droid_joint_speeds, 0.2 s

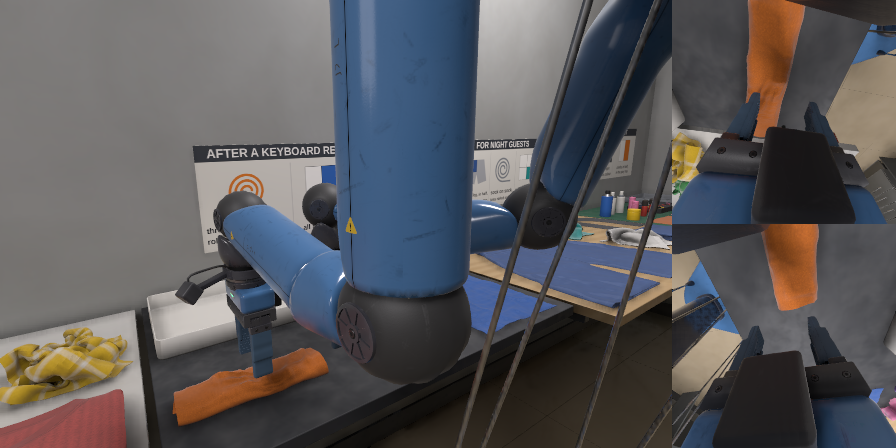R joints -46 13 86 0 -99 -43, 383 103 80, 1 1 -100, 100 -1 1, 65. L joints 5 -8 111 0 -103 -95, 382 239 79, 1 0 -100, -100 1 -1, 65. Torso joints 768. Base. Camera -127 381 388, 84 -50 -20, -51 -86 -4

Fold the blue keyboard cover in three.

[0.20, -0.47, 0.66, -0.02, -0.20, -0.20, 0.34, -0.52, -0.13, 0.17, -0.04, -0.08, 0.51, 0.34, 0.000, 0.000, 0.000, 0.00]
